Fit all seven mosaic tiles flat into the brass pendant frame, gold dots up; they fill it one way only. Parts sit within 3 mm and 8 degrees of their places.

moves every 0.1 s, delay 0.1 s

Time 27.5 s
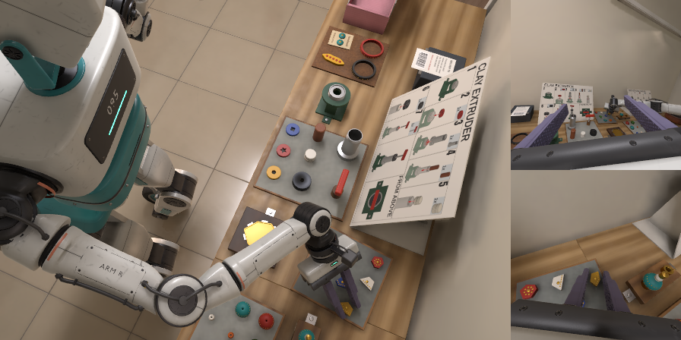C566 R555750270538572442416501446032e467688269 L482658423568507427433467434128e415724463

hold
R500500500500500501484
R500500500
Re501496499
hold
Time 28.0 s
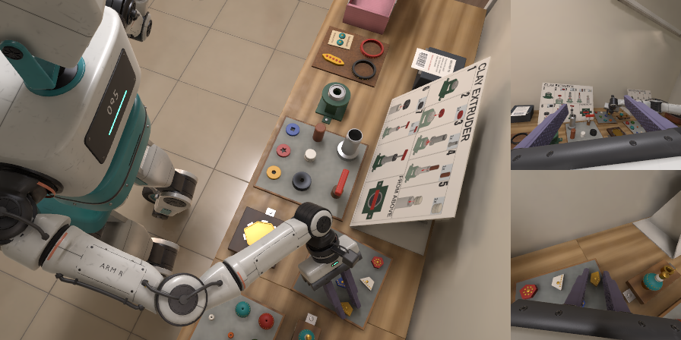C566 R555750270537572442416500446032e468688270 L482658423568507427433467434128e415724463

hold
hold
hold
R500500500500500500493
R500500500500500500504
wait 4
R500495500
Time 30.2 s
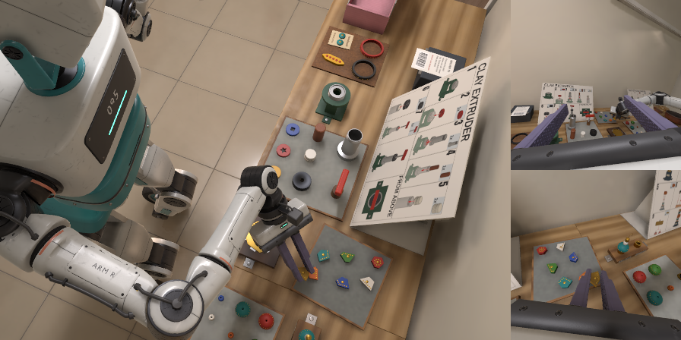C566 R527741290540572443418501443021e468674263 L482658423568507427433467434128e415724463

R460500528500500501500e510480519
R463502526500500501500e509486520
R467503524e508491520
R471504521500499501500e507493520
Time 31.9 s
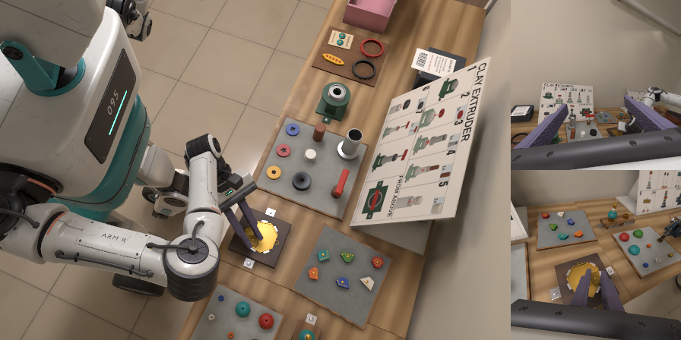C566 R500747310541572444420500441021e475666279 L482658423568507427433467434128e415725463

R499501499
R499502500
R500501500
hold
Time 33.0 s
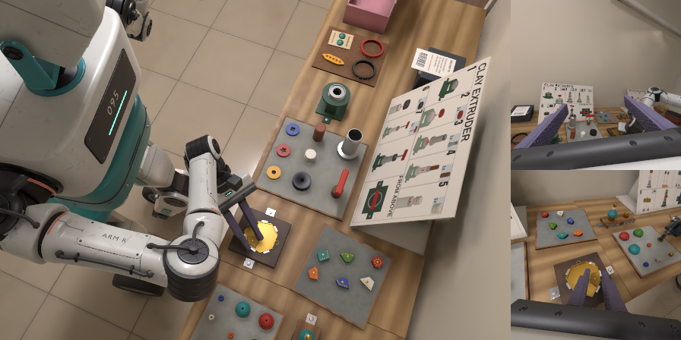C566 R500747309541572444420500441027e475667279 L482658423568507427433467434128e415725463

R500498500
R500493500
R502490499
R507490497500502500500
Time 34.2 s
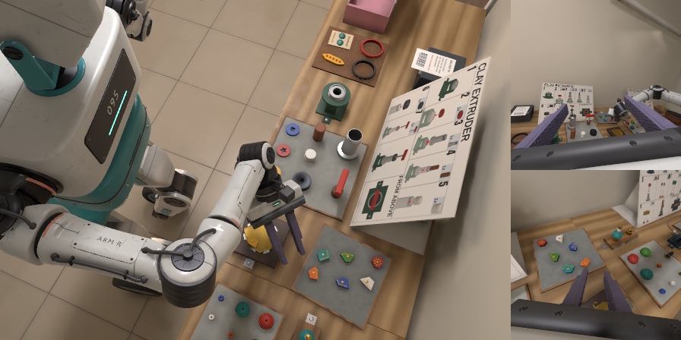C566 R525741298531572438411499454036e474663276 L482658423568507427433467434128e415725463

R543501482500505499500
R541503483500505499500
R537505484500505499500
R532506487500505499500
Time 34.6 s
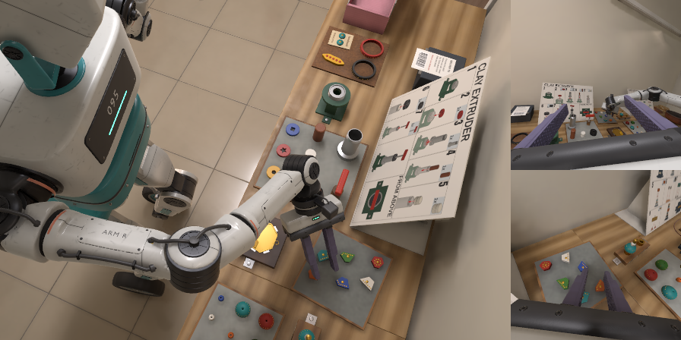C566 R543741289525572436407499463036e476666282 L482658423568507427433467434128e415725463

R525507490500505499500
R517509494500504499500
R509508497
R504504500
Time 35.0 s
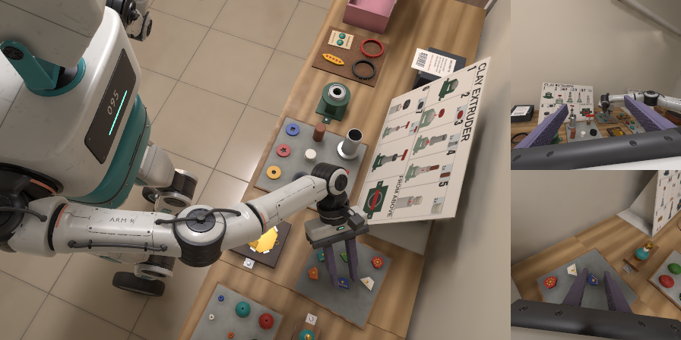C566 R553745285520572434405499470036e477673294 L482658423568507427433467434128e415724463

hold
hold
hold
R500506501
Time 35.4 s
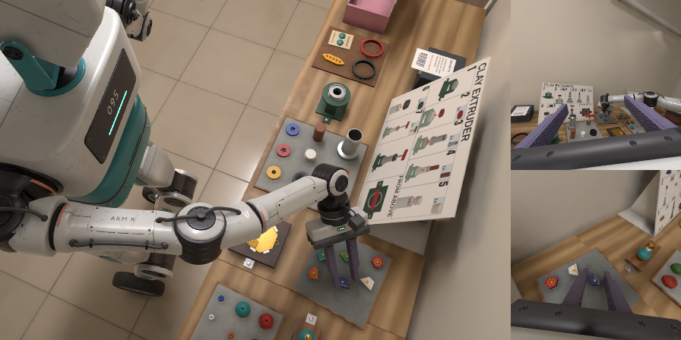C566 R553745285521572434405500469036e477674295 L482658423568507427433467434128e415725463

R500512502500499500500
R500512501
R500508500
hold
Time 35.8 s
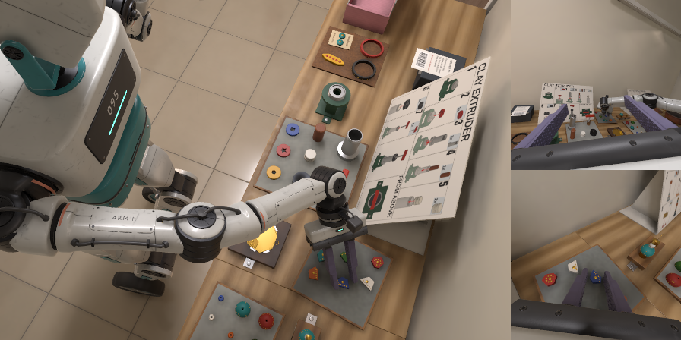C566 R554749285522572434405500468036e476676296 L482658423568507427433467434128e415725463

R500501500
R500500500500500500485
hold
hold
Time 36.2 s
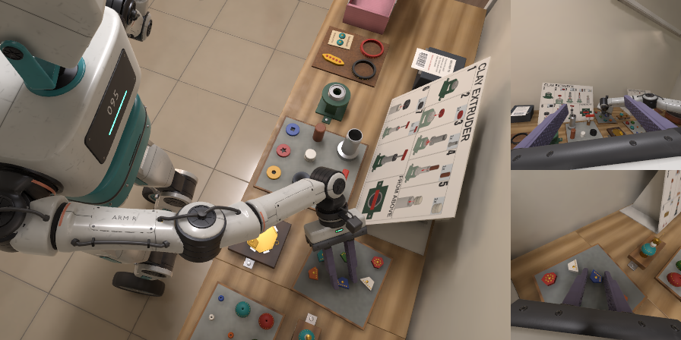C566 R554750285522572434405500468034e476676296 L482658423568507427433467434128e415725463

hold
hold
R500500500500500500493
R500500500500500500504
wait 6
R500495500
R499490500
R496488502500497500500
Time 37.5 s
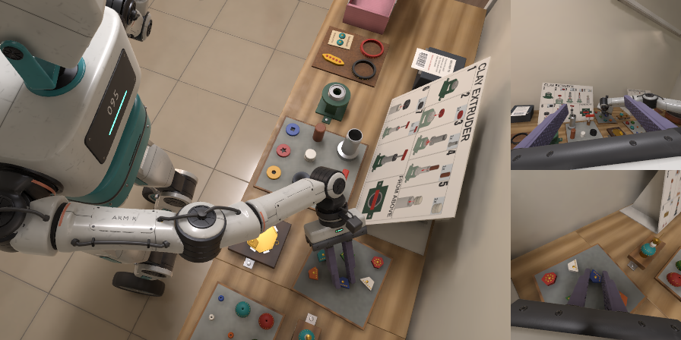C566 R553749285522572434405500468026e476676296 L482658423568507427433467434128e415725463

R490488505500494500500
R480489508500491500500
R472490512500488500500e497476466
R464492515500487501500
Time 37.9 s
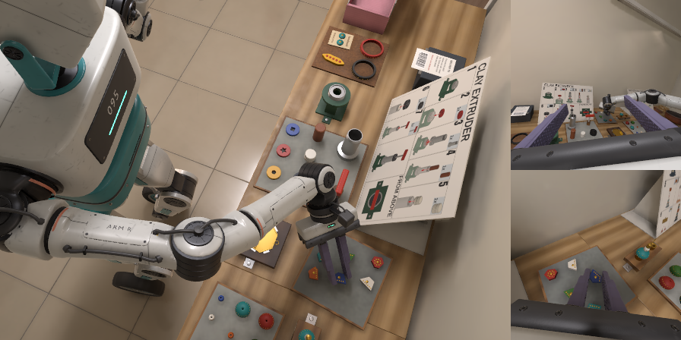C566 R549744288528572436408501460026e476669285 L482658423568507427433467434128e415725463

R459495517500488501500
R456497519500488501500
R454499520500488501500
R455500519500488501500
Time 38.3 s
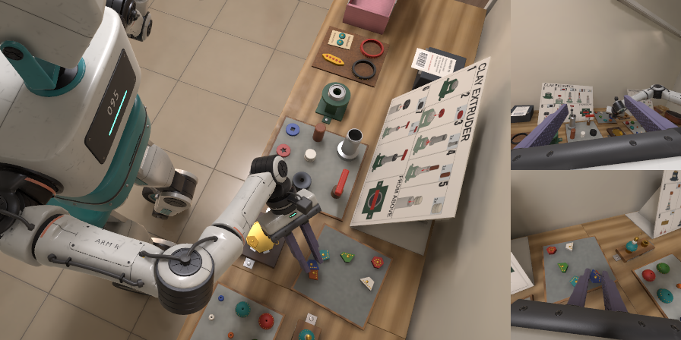C566 R532741296541572444419501442026e473661273 L482658423568507427433467434128e415725463

R458502518499488501500
R463504517499488501500e499498497
R468505515500488501500e500497500
R477506510500490501500 Le499499498
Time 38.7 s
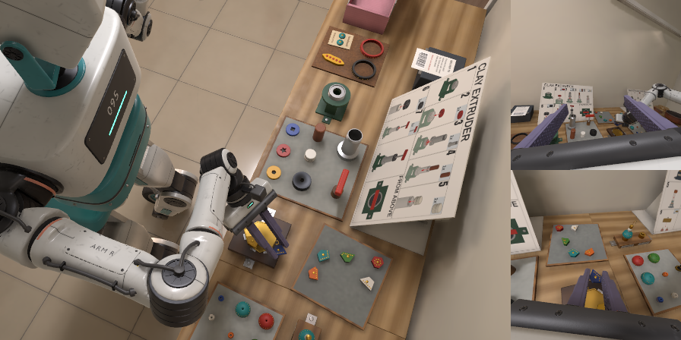C566 R514741304551572452431500427026e472659269 L482658423568507427433467434128e415725463

R486507506500492501500
R493506503
R498501502500499500500
hold
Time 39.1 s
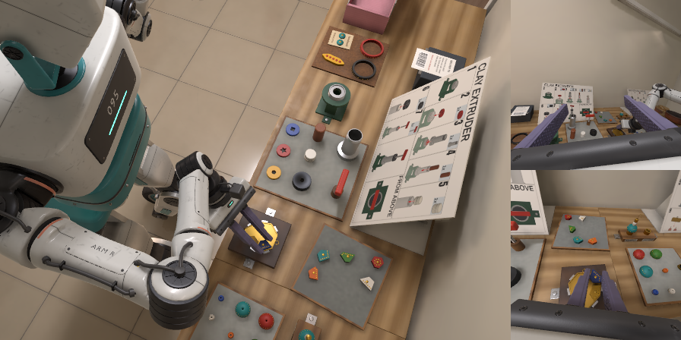C566 R506744307556572459440500420026e472660269 L482658423568507427433467434128e415724463

hold
R500503499
R500505499
R500505500
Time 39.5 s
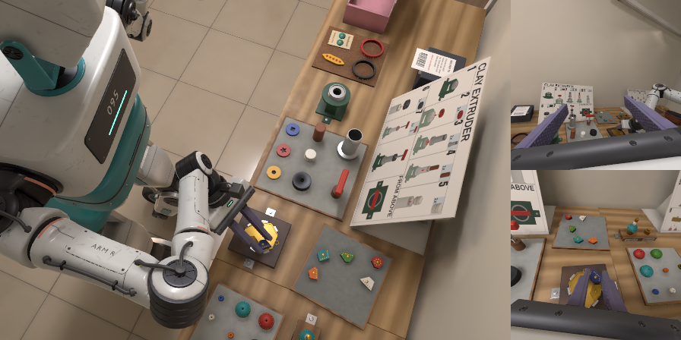C566 R506744307556572459440500420026e472660269 L482658423568507427433467434128e415724463

R500504501
R500503501
R499501501
R499502501
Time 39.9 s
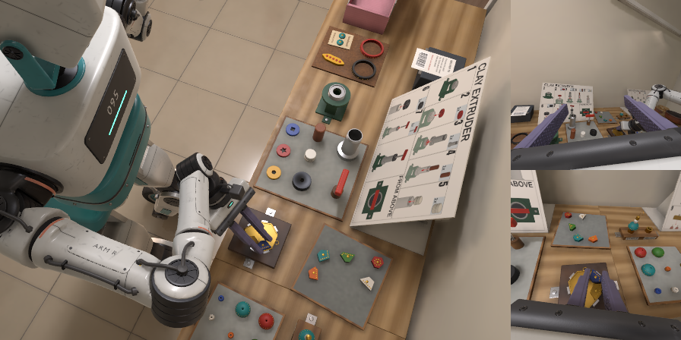C566 R506746307556572459440500420026e472661269 L482658423568507427433467434128e415724463

hold
R500502499
R500502499
R500502499
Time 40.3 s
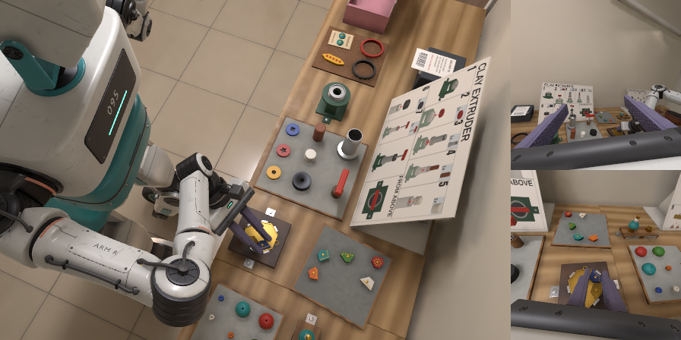C566 R506747307556572459440500420026e472662270 L482658423568507427433467434128e415724463

R500502499
hold
hold
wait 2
R500500500500499500510
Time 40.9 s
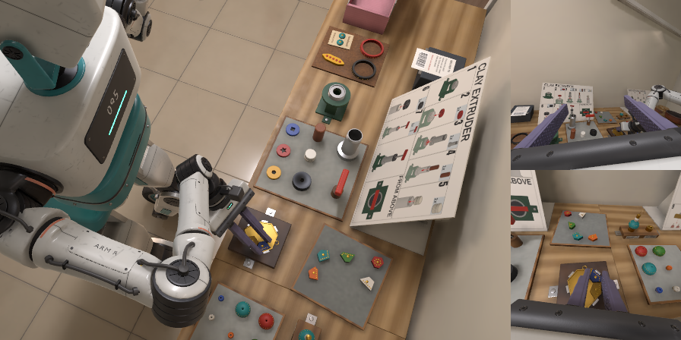C566 R506748307556572459440500420026e472662270 L482658423568507427433467434128e415724463

R500500500500499500506
hold
hold
hold
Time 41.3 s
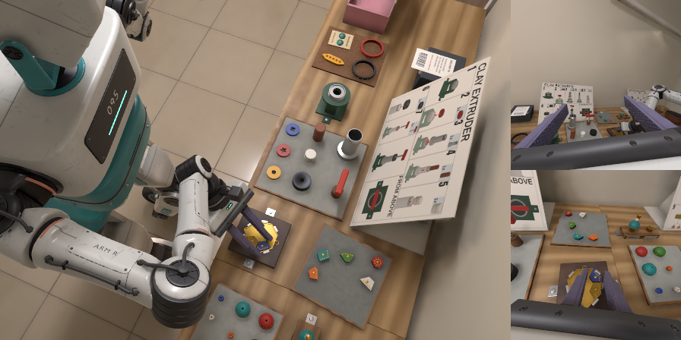C566 R506748307556572459441500419033e472662269 L482658423568507427433467434128e415725463

hold
R500498500
R500493500
R502490499500501500500
R506490498501502500500
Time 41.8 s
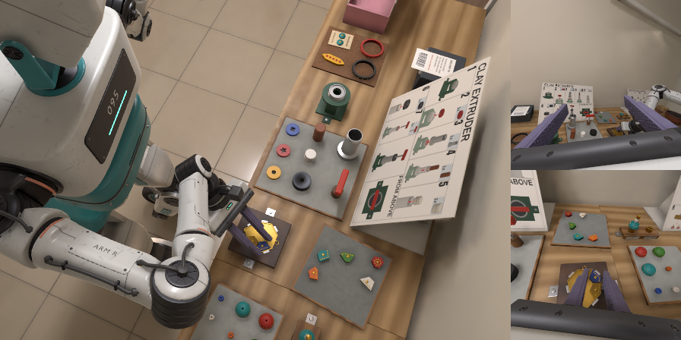C566 R506746307556572459441500419032e472662269 L482658423568507427433467434128e415724463

R513492495501503501500
R521493493501503501500e498491497
R529494491501503501500
R535495488501504501500
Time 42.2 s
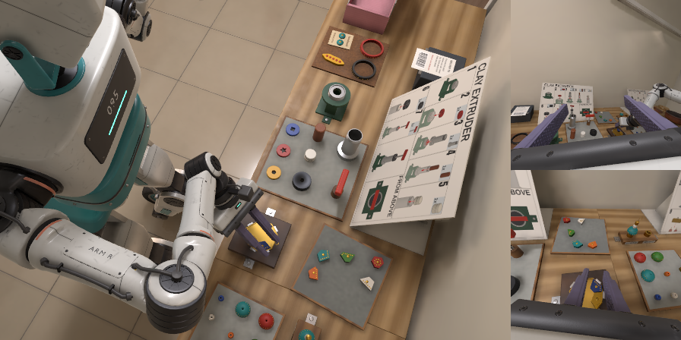C566 R512742305554573458438500422032e471658267 L482658423568507427433467434128e415724463

R539497486501504502500
R543497485501504501500
R545498484501504501500
R547500484501503501500e503502507
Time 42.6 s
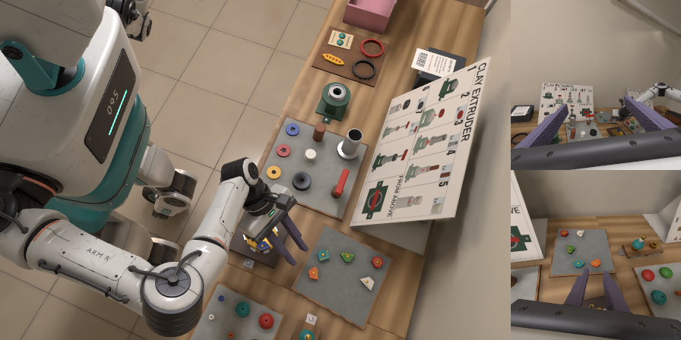C566 R529741299549575455433500426032e470658266 L482658423568507427433467434128e415724463

R547501485502503501500e504504510
R547501485502503500500e506509514
R544502486501503500500e507512518
R541503487501503500500e508512522
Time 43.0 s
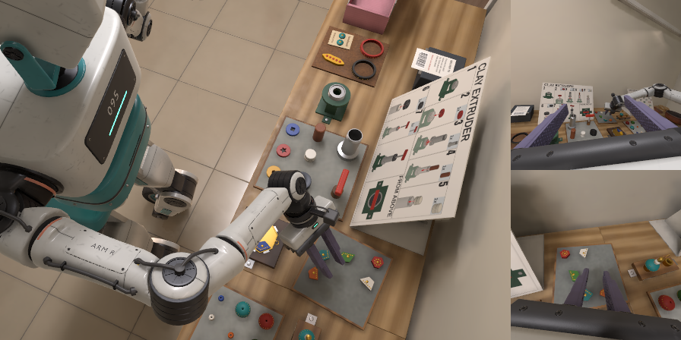C566 R549741292545577454429500430032e472660271 L482658423568507427433467434128e415725463

R536505488501503500500e507516524
R531506490501503500500e507518527
R524507493501503500500
R517508496501502500500
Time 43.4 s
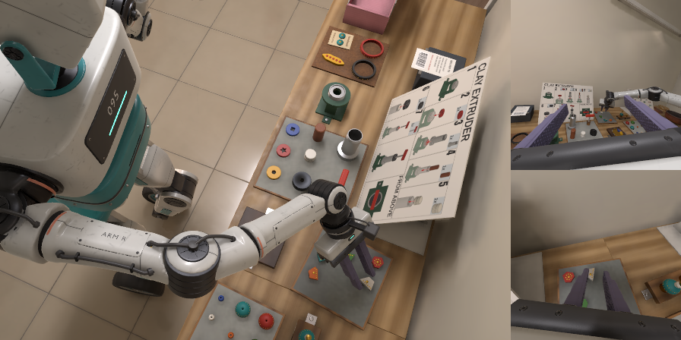C566 R565743286541578453425500434032e476667282 L482658423568507427433467434128e415724463

R509507498500501500500
hold
hold
R500500500
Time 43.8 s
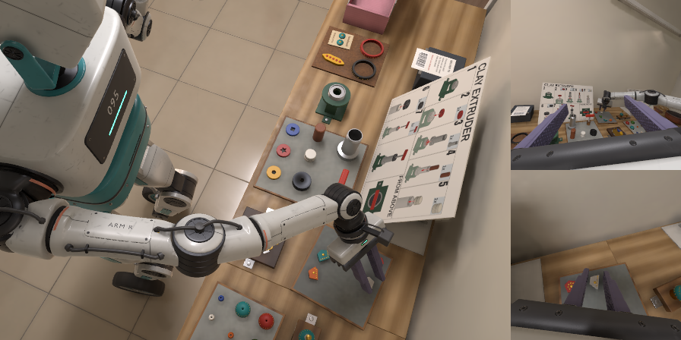C566 R570745284539579453423500436032e476671289 L482658423568507427433467434128e415724463

hold
R500503500
R500509501
R500512501
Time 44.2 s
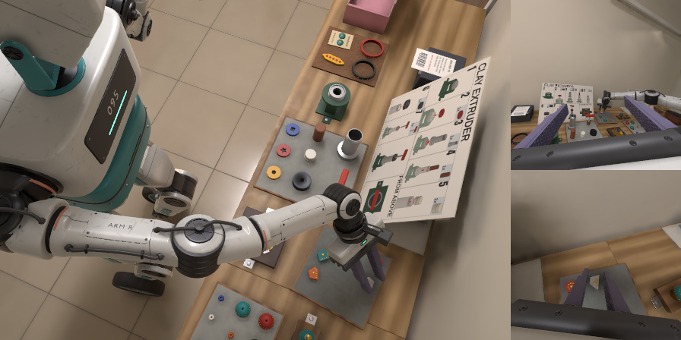C566 R570746284540579453423500436032e476672289 L482658423568507427433467434128e415725463

R500510501
R500506501
hold
hold
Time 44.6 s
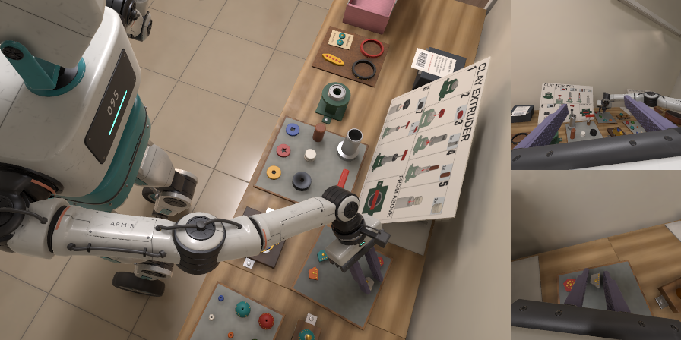C566 R570750285540579453423500436032e476674291 L482658423568507427433467434128e415725463

R500500499501500500483
hold
hold
R500500501
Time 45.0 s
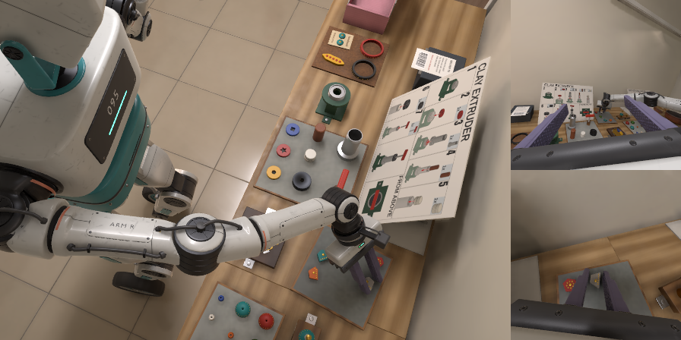C566 R570750284540579453423500436021e476674290 L482658423568507427433467434128e415725463

hold
R500500500500500500493
R500500500500500500504
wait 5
R500495500
R500491500500499500500
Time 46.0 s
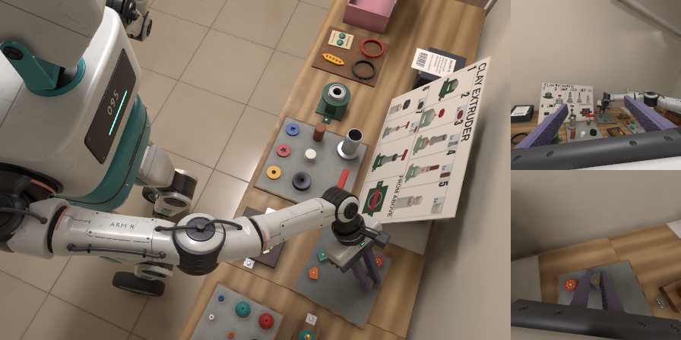C566 R570750285540579453423500436021e476674290 L482658423568507427433467434128e415725463

R499490500500495500500
R498492502500491500500
R495494503500487500500
R493494505500483500500
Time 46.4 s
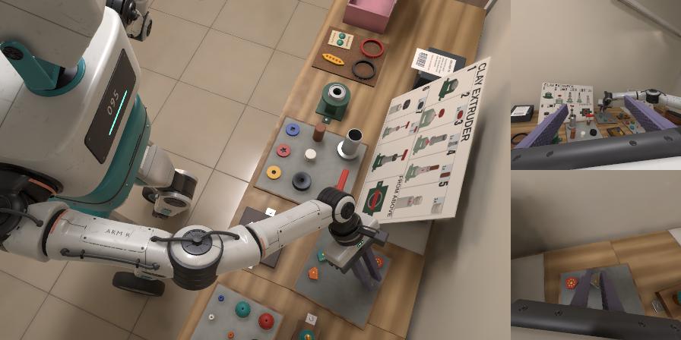C566 R569746285544579457430500428021e476670284 L482658423568507427433467434128e415725463

R489495506500482501500
R486495507500482501500
R484495508500481500500
R483496509501481500500
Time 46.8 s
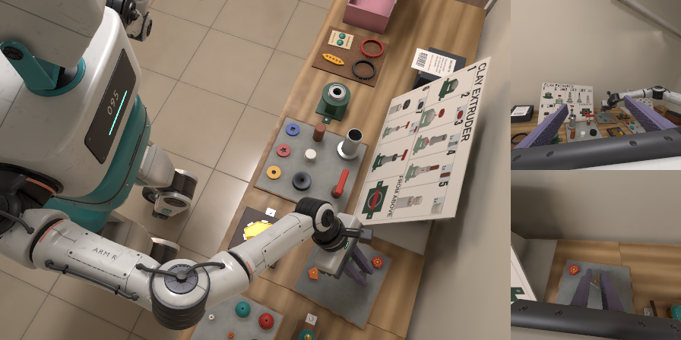C566 R565744288553579468449500414021e472664269 L482658423568507427433467434128e415725463

R481497510501482501500
R479497511500482501500
R477498512500481500500e485490477
R477499512500481500500
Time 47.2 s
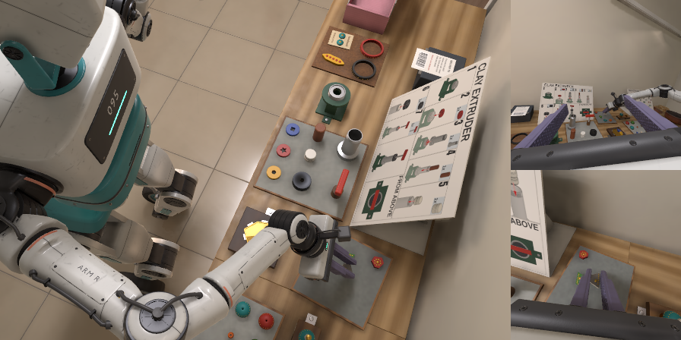C566 R555742293560579487479500402021e465660256 L482658423568507427433467434128e415725463

R476498512500482501500
R475498513500482501500
R474499513500481500500
R474500513501481500500
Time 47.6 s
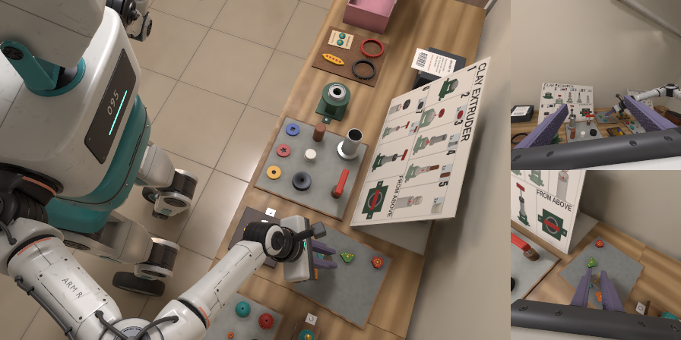C566 R544741299562579505508500400021e458656246 L482658423568507427433467434128e415725463

R474500513501482500500e484492485
R474500512500482501500
R475501512500481501500
R475501512500481500500e487497490
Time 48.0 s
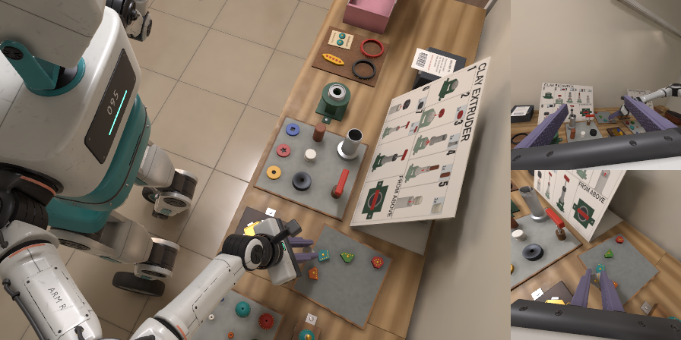C566 R533741304558579522536500407021e451654240 L482658423568507427433467434128e415725463

R476501512500482500500e486504488
R477501511500482501500e487507489
R479502510500481500500e490504492
R481502510500481500500e491505493
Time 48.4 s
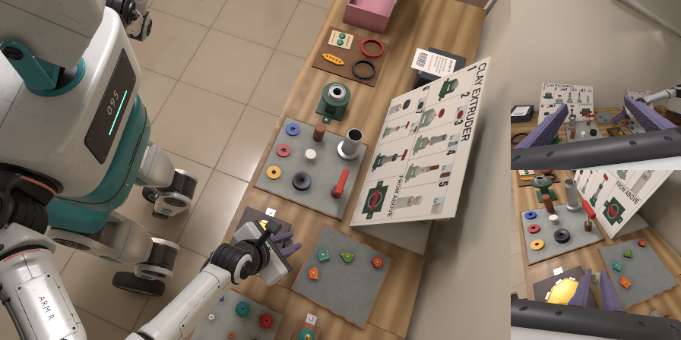C566 R523741309549579537560500420021e445655235 L482658423568507427433467434128e415724463

R482503509500481500500
R483503508500481500500
R487503506500481500500
R489503505500481500500
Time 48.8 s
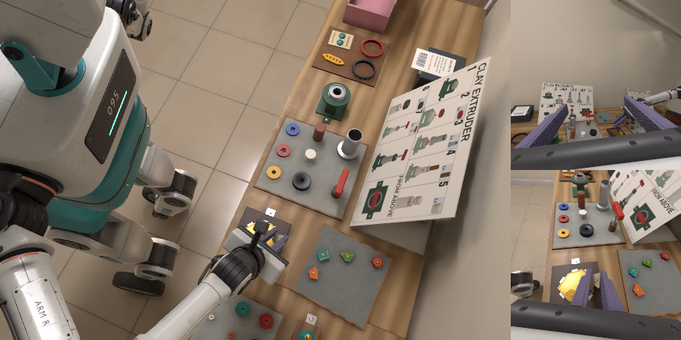C566 R516742313539579548578500437021e441657233 L482658423568507427433467434128e415725463

R492503504500484500500
R494503503500489500500
R497503502500494500500
hold
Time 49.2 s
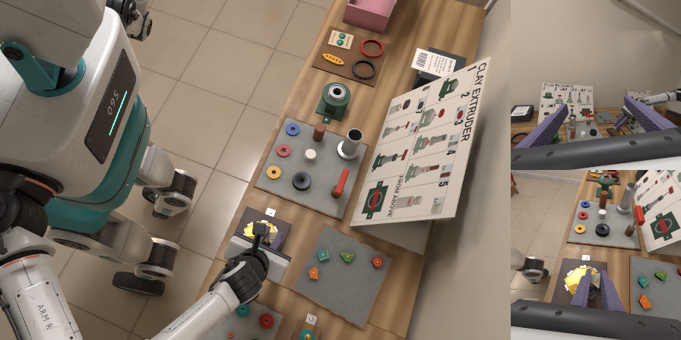C566 R512744314526579556591500458021e441662232 L482658423568507427433467434128e415725463

hold
hold
R499502500500499500500
R498504500
R499505499
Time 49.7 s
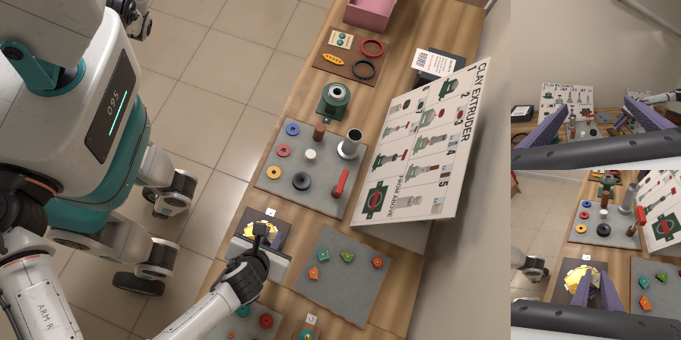C566 R512744315526579556591500459021e441662232 L482658423568507427433467434128e415725463

R499505499
R499503500
R498501500
R498502500
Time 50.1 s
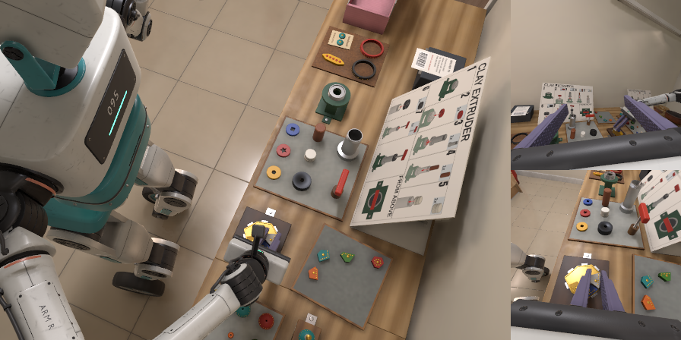C566 R511746314525579556591500459021e441663232 L482658423568507427433467434128e415725463

R499503500
R501503500
R502502499
R501501499
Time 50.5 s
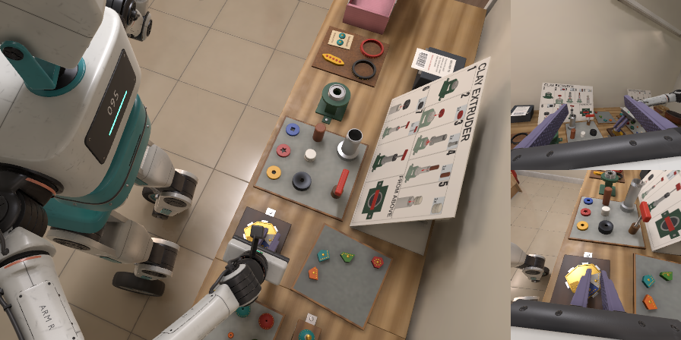C566 R511747314525579556591500459021e441664232 L482658423568507427433467434128e415725463

R500501499
hold
hold
hold
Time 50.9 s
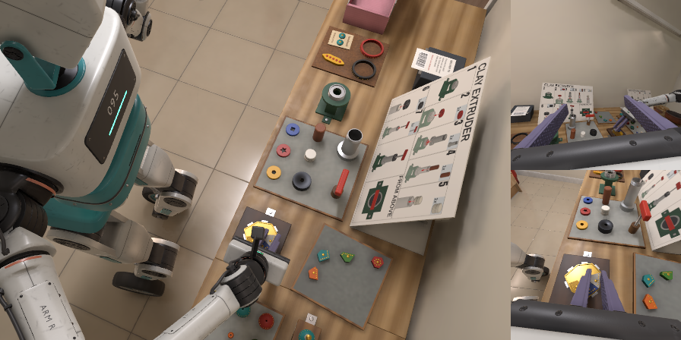C566 R511748314525579556591500459021e441664232 L482658423568507427433467434128e415725463

R500500500500500500510
R500500500500500500506
hold
hold
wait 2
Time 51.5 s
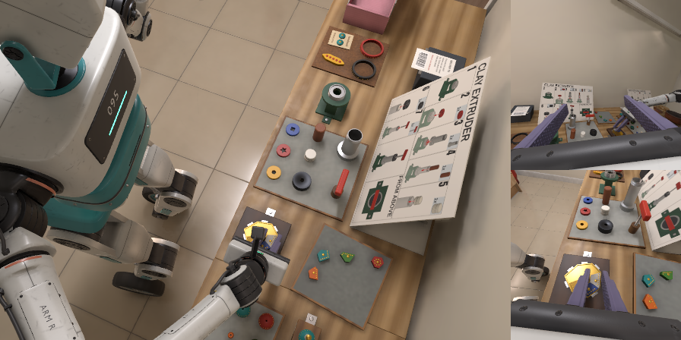C566 R511748314525579556591500459027e441664232 L482658423568507427433467434128e415725463

R500498500
R500493500
R504489499499498500500
R510487498498494501500
R519489496497490501512
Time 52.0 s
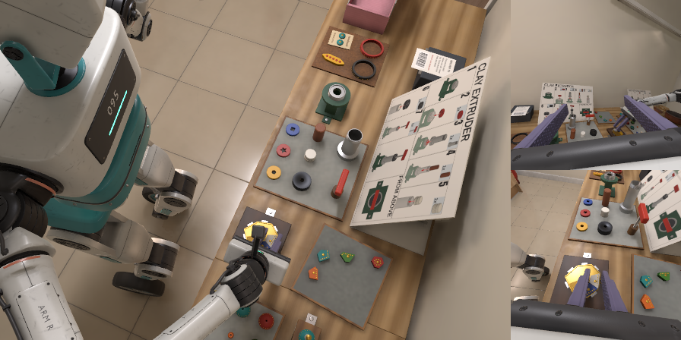C566 R512745314525579556592500460027e441663232 L482658423568507427433467434128e415725463

R528492493496488501500
R535495491496486501500
R540497490496485501500
R539501490495485501500
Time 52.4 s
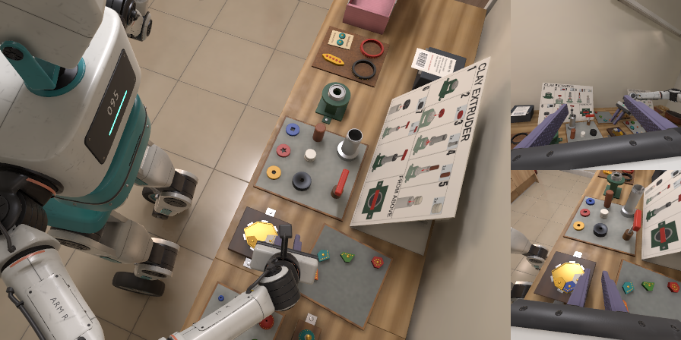C566 R523741311513582556597500477028e451665239 L482658423568507427433467434128e415725463

R535505491495487500500
R530508492496488500500
R523511493496490499500
R516512495497493499500
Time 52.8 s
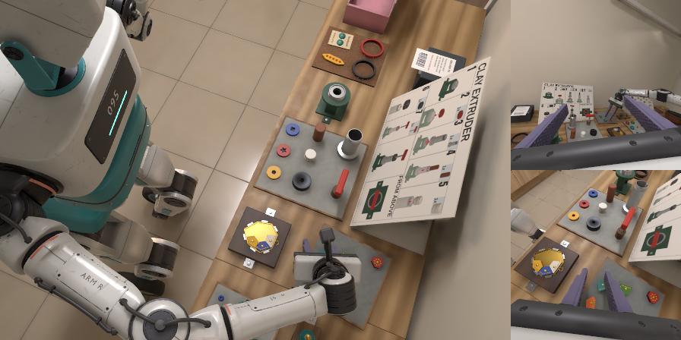C566 R538742307500585553600501499039e466670258 L482658423568507427433467434128e415725463

R508507496498497499500
R503502498
hold
hold
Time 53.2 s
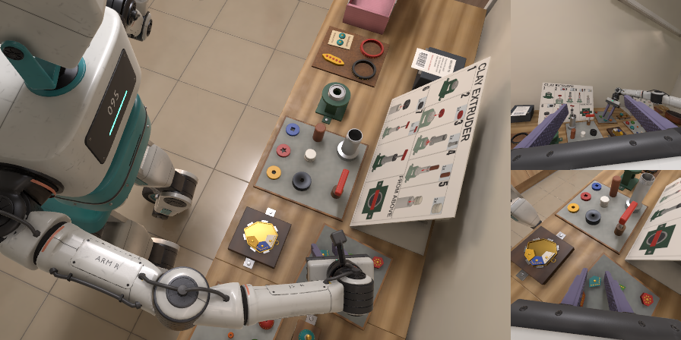C566 R542746306497586550600500506039e471673268 L482658423568507427433467434128e415725463

hold
R500506500
R500512500
R500512501
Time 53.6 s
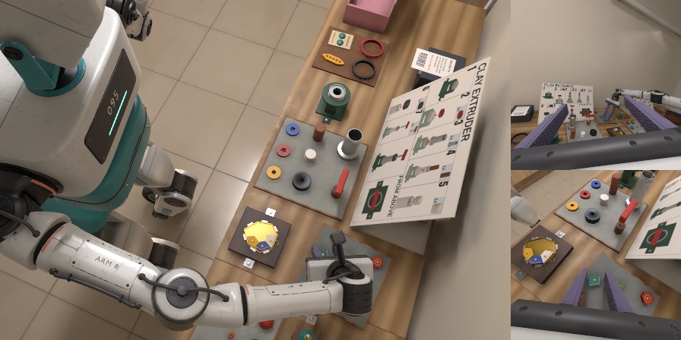C566 R542747306497587550600500505039e471673268 L482658423568507427433467434128e415725463

R500508500
R500504500
hold
hold
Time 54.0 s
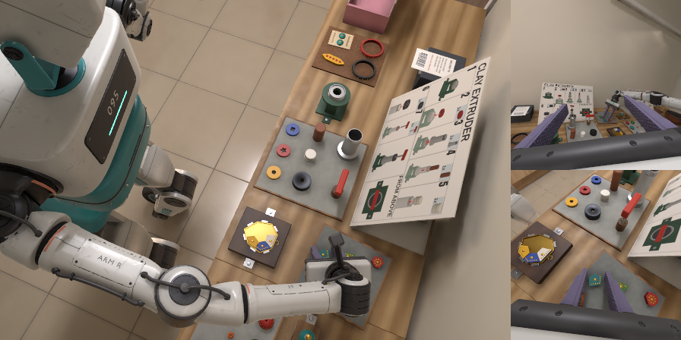C566 R542750306498587550600500505039e471675269 L482658423568507427433467434128e415725463

R500500500500499500484
hold
hold
hold
hold
